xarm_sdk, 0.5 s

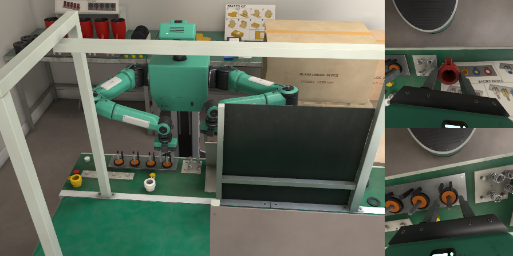R 468 -28 51, 1 0 -100, 0 100 0, 50. L 431 202 132, 0 0 -100, 19 98 0, 52. Base. Camera 1988 274 1293, -82 -9 -56, -10 100 -2
right.set_servo_cartesian([468.4, -28.1, 50.6, -180.0, 0.6, -179.8])
right.set_gripper_position(384)
left.set_servo_cartesian([431.1, 201.7, 132.2, -179.9, 0.2, 169.3])
left.set_gripper_position(399)
base.move(0.0, 0.0, 0.0)

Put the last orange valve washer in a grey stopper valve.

right.set_servo_cartesian([497.8, -98.4, 99.4, -179.9, 0.8, -180.3])
right.set_gripper_position(554)
left.set_servo_cartesian([444.7, 117.3, 133.1, -180.0, 0.2, 169.3])
left.set_gripper_position(323)
